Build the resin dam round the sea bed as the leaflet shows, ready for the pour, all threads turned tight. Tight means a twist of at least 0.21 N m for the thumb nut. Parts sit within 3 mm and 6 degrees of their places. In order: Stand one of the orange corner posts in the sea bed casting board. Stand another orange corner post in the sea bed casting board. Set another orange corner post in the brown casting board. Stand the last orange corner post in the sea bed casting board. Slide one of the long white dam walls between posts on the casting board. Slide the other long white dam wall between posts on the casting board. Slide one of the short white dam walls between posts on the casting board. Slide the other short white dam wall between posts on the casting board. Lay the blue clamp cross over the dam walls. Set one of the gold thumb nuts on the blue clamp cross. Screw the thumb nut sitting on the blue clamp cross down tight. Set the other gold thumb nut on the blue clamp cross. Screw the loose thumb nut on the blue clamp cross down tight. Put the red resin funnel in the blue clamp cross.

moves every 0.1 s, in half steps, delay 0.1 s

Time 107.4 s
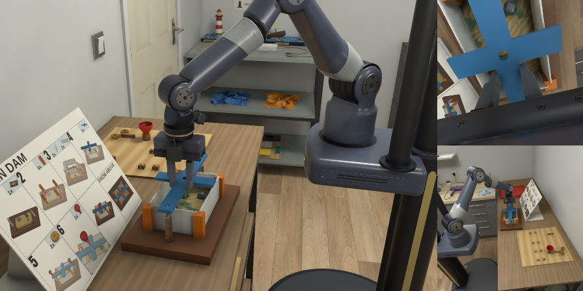C524 R484631484500600500597500477031e543522519

R501508503
R502508501
R502510501499500502500
R502510501
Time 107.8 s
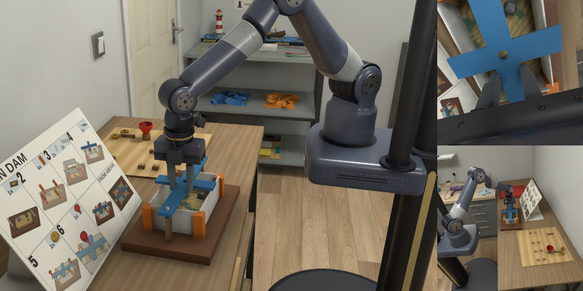C524 R484634484499600500597500477031e542523519

R502508501
R502510501
R502510501
R502498501500500500500
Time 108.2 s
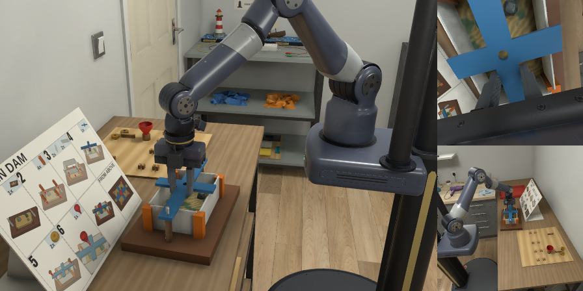C524 R484635484499600500597501477031e542524518

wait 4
R501498503500500500500
hold
R502492501497500501500
R502484501
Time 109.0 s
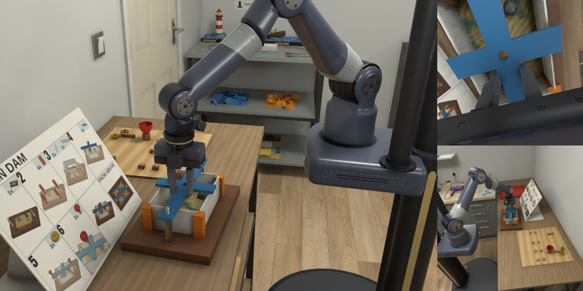C524 R484635484500600500597500477031e542524519

R503484502
hold
R502496501
hold
hold
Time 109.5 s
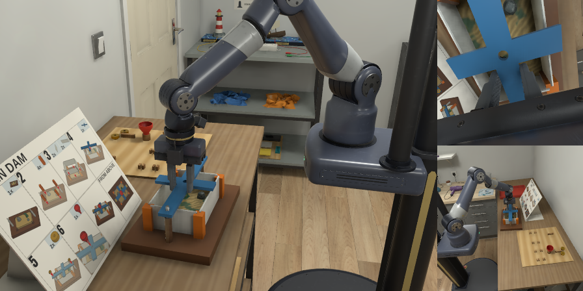C524 R484633484499600499597500477031e542523519

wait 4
R503498502
R504502501497500501500
R503506499
R502506501
R502506501
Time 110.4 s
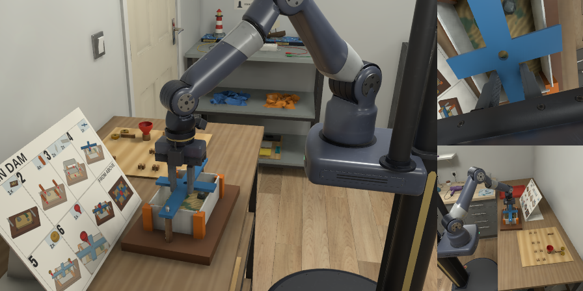C524 R484634484499600497597500477031e542523519

R503510502
R502512504
hold
R502498501500500500500
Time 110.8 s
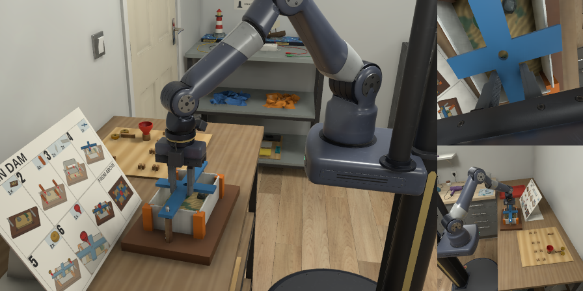C524 R484635484499600497597501477031e542523519

hold
hold
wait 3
R503492502501500498500
R503486502
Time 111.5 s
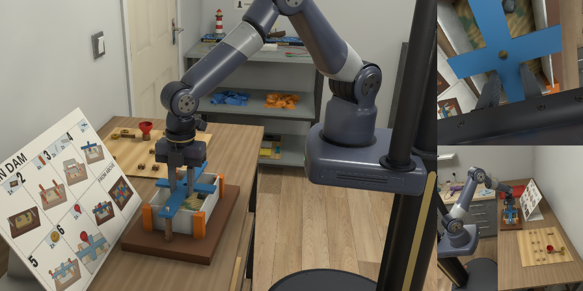C524 R484634484499600497597500477031e542523519

hold
R502494501
hold
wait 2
R501502503504500501500
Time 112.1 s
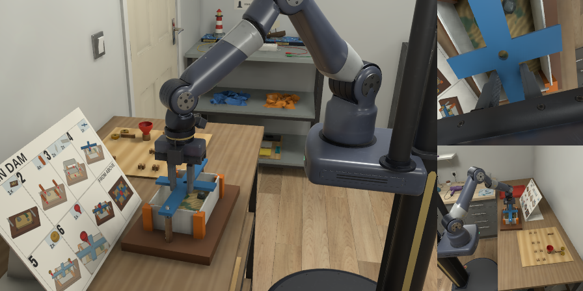C524 R484633484499600497597500477031e543522519

R501506503
R501508503504500501500
R502506504
R503506502
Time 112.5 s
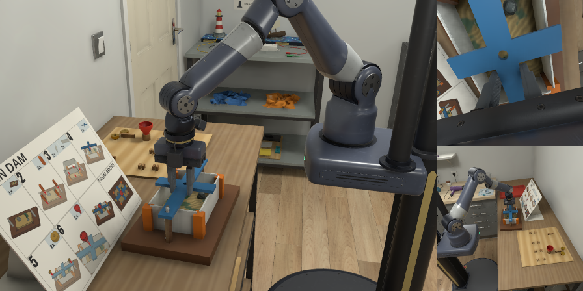C524 R484635484499600500597501476031e542524518

R502506501
R502504501
hold
hold
R502500501500500500513
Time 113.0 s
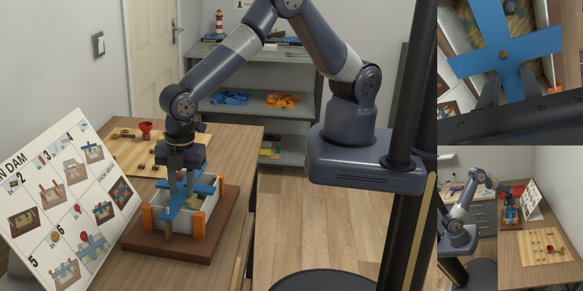C524 R484636484499600500597501476031e541524518

hold
hold
hold
hold
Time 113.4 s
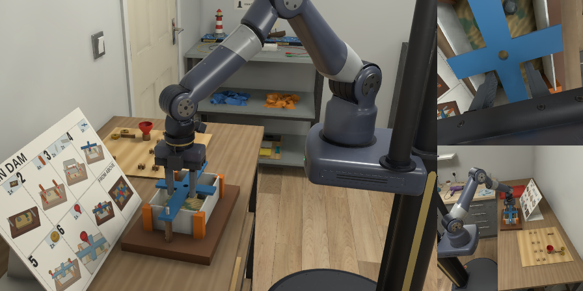C524 R484636484499600500597501476044e541524518

hold
R501478503
R500456507500502500500
R489438528497510501500
R474434555496518499500
R460456586492526497500
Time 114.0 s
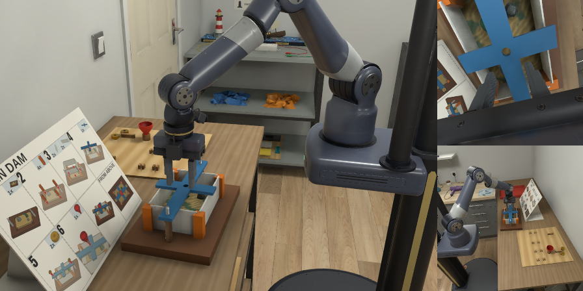C524 R482626488499600499596500472044e544519524

R449482607492532497500
R439496618491536499500
R440498616490536501503
R442498617489534502500
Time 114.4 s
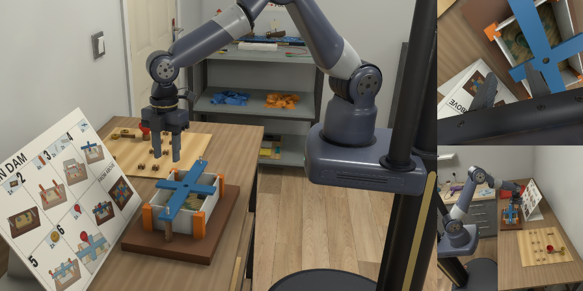C524 R470623511500600492586496449044e539519537

R440498616489534505500
R439500618490534508500
R439498618490532508500
R438498620491530511500
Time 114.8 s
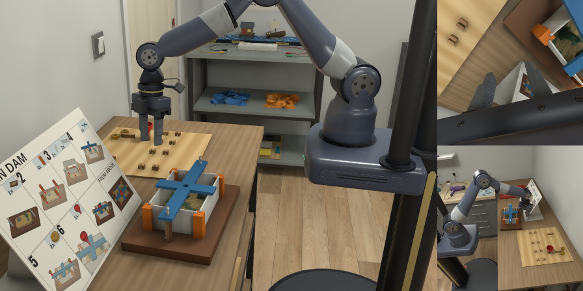C524 R456623536493599485571494430047e533523551

R438496617492528512500
R436496619491528513500
R437498621490528515500
R438498620493526517500
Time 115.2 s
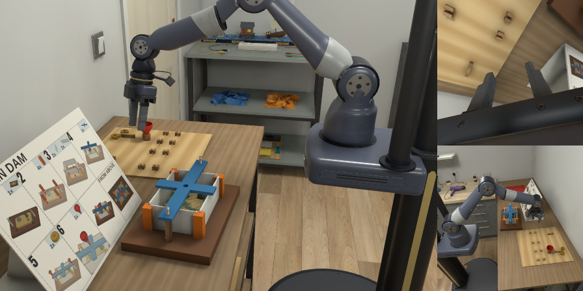C524 R442622562482596480555493417047e528530565

R435496620495524518503
R435496620494524520500
R435498620496522521500
R435498620498520525500
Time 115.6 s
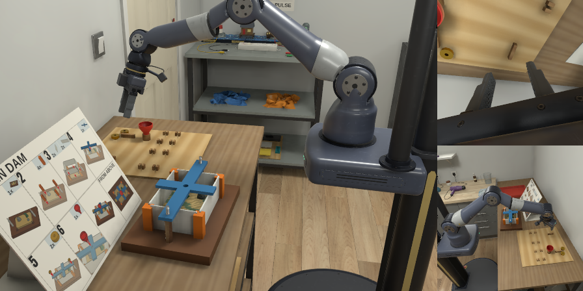C524 R427622588466592480540495408050e524542578

R437504614500518526500
R448530593499514523500
R463560567499510516500
R480580537501506510500
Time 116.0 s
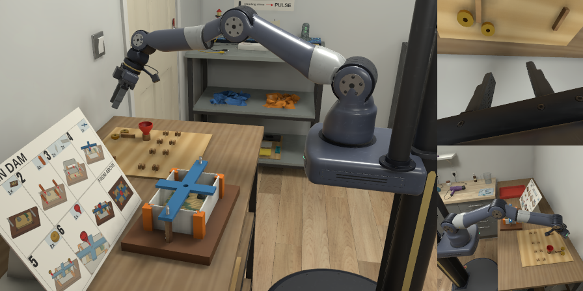C524 R415626610449585484529499404050e520559588

R492582512
R499564497
R502544497
R501518498
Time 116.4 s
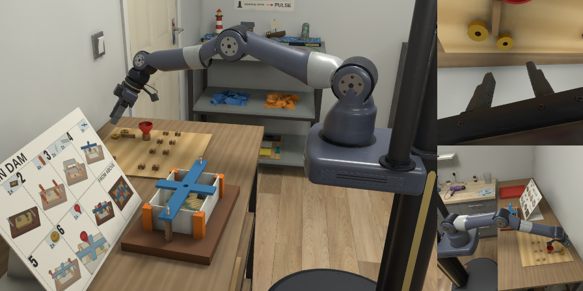C524 R413642613446583485527500404050e519569590

hold
R503498499
hold
R503500499500500500496
R501512498499500502500
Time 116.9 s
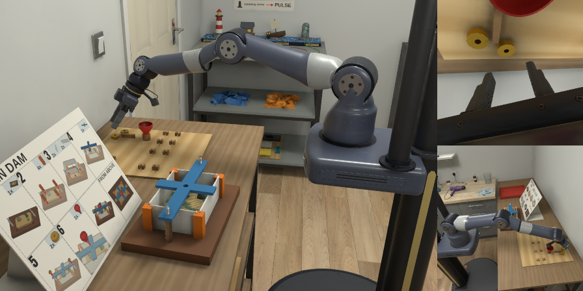C524 R413644613446583485527500404050e519569590

R499526497499500502494
R501538498
R501540498
R502536497
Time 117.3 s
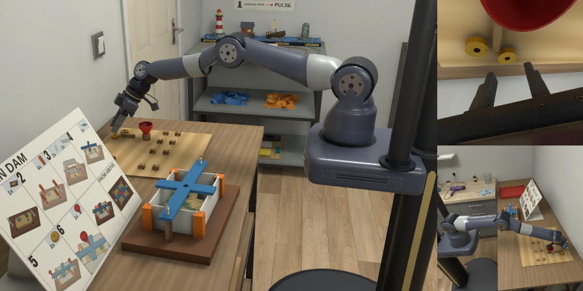C524 R413650613446583485527500404044e518575590

R501526498
R503514499
hold
hold
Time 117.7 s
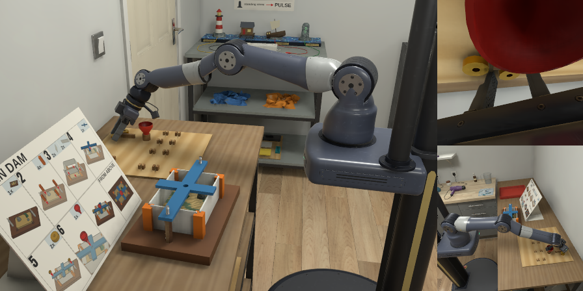C524 R413655613446583485528500404044e518577590

R502498501502500501460
R502498501502500501460
R501498498500500500461
hold
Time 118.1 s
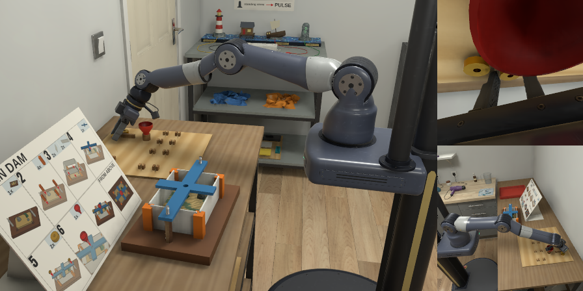C524 R413655613445583485527501404031e518577590

hold
hold
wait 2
R503478499
R503456499
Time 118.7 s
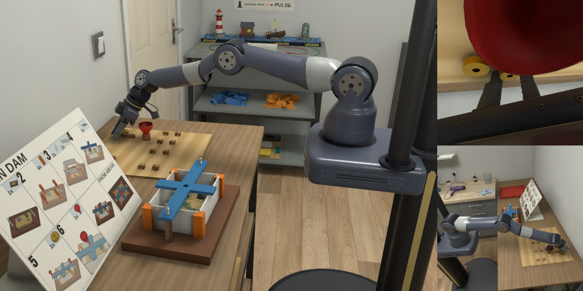C524 R413654613446583485527500404028e518576590

R502428501
R503414499
R503400499
R505402492498498499500
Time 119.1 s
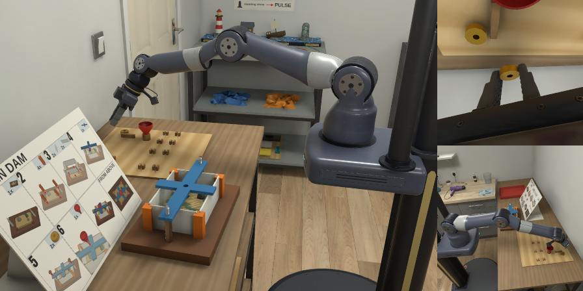C524 R413636613445583485527501404028e519564589

R515408469498494496500
R527418441497490493500
R540448407497486491500
R551478385493482488500
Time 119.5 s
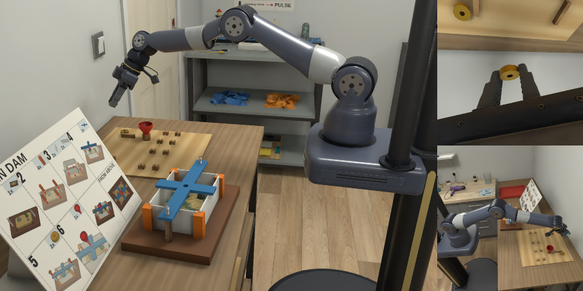C524 R418620601450584480534498406028e523547583

R555494373493480488500
R555498373495480489500
R555500373497478491500
R556500374497478493500
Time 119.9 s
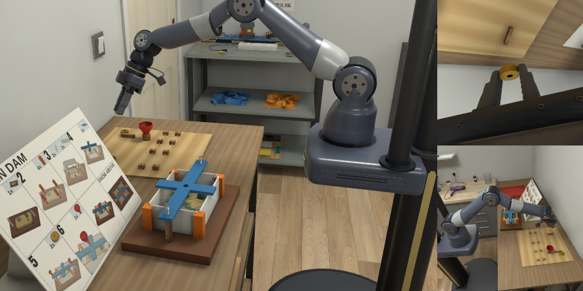C524 R429620574461587471547492412028e528533572

R556500374496476495500
R555498376498476496500
R554498375498476499500
R554498375498476499500
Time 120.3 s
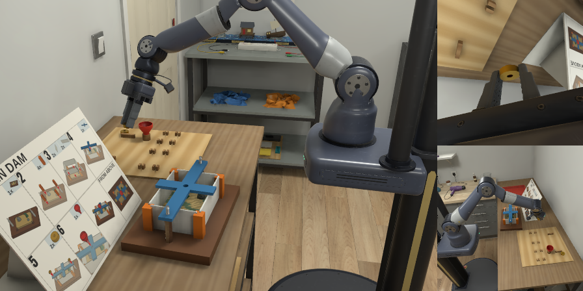C524 R441620546468587463561489422028e532525560

R553498379498474499500
R554498378499474502500
R554496375498474503500
R554496378498472503500
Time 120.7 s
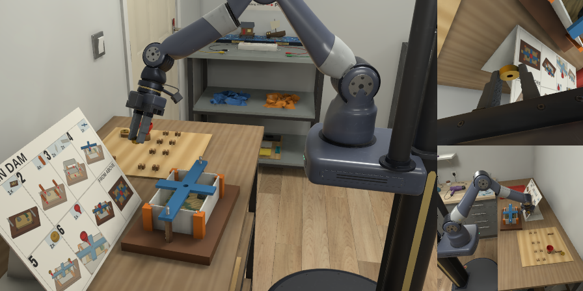C524 R453620519475587457575489435028e536520549

R552498376499472504500
R552498376498472506500
R553496379498472506500
R553496379497472508500
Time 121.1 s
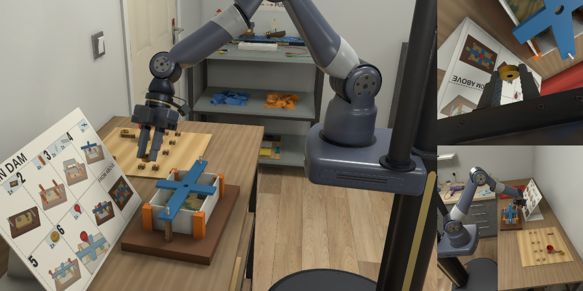C524 R462620496481586453586492450028e539518540

R552496376496472509500
R552498381496472509500
R547504392496476509500
R539510408496480509500
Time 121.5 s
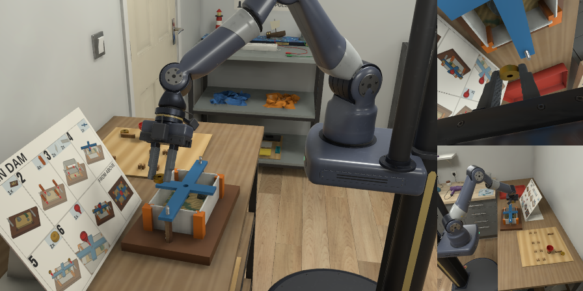C524 R475620466486584448596498471028e544518526

R525520444497486505500
R510526481
R502518501
hold
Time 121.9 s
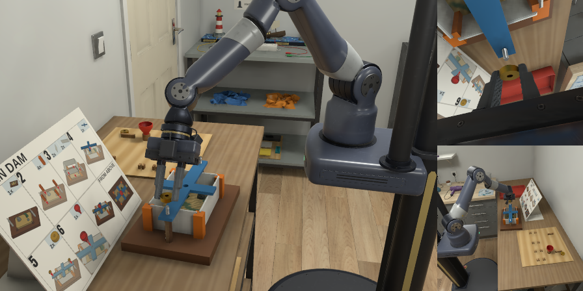C524 R478625459487583445597500477028e542521522

hold
hold
R503500502
R502504504501500503500
R502508504
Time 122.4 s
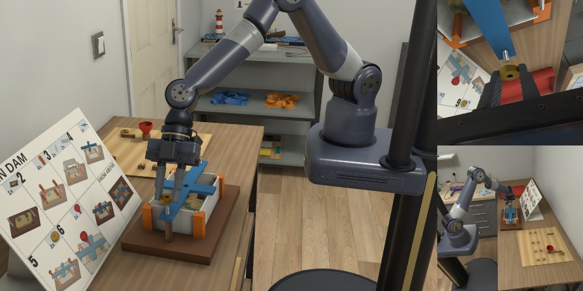C524 R478626459487583446597500477028e542521522

R502508501
R502508501
R502506501
R502506501
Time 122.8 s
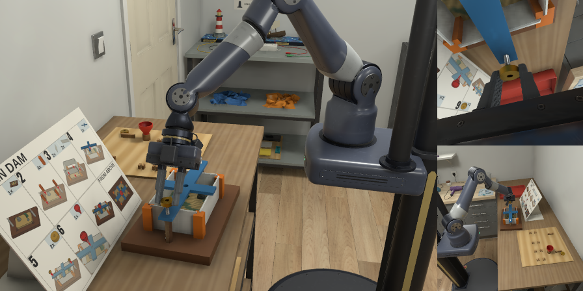C524 R478628459486583446597501477028e542522521

R502508501
R502508501
R501508503
R502508504
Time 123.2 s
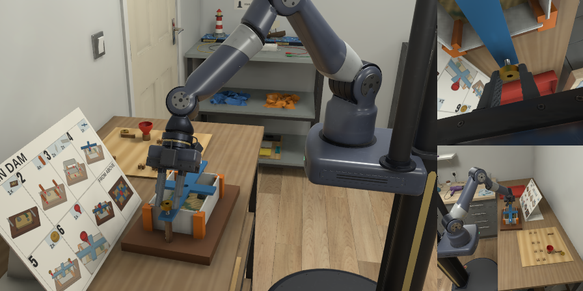C524 R478630459486583446597501477028e541524521

R503508502
R502508501
R502508501
R502506501
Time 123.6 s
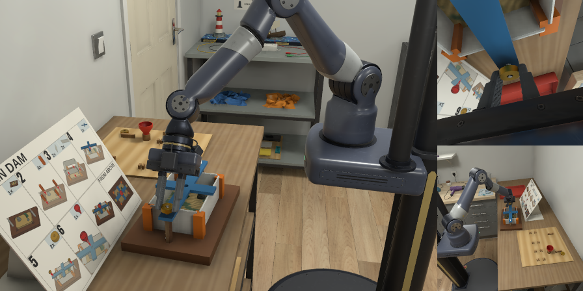C524 R478632459486583446597501477027e540524520

R502498501
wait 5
R502498501500500500517
hold
hold
